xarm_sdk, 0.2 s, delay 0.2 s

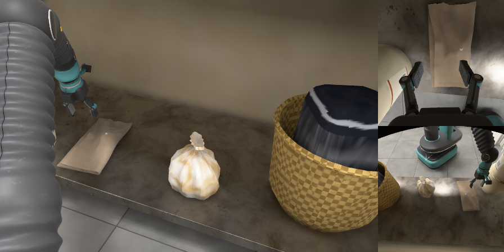R 225 729 289, 16 22 -96, 80 -60 0, 72. Camera 156 -227 870, 36 74 -57, 91 -41 5
arm.set_servo_cartesian([225.1, 728.8, 288.7, 180.0, -15.8, 53.1])
arm.set_gripper_position(639)

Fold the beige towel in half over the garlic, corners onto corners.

arm.set_servo_cartesian([185.1, 661.2, 302.3, 180.2, -6.5, 52.8])
arm.set_gripper_position(763)
